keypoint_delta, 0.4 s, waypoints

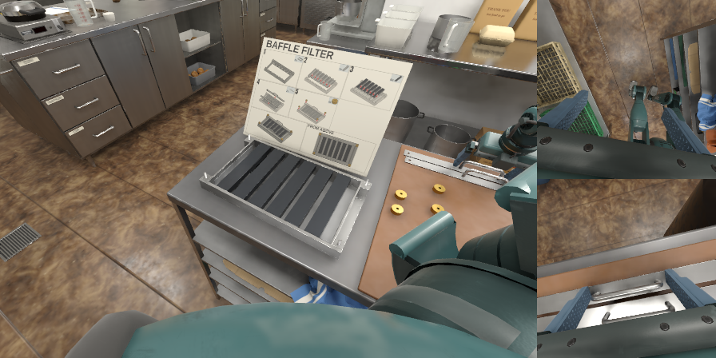R 591 459 480, 17 94 30, 87 0 -49, 110. L -394 251 47, -1 100 0, 87 1 50, 110. Base. Head -30 46. Camera 490, 0 72 69, 100 0 0

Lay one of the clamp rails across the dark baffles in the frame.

R500500500537500479463500521 L500500500 B500500500
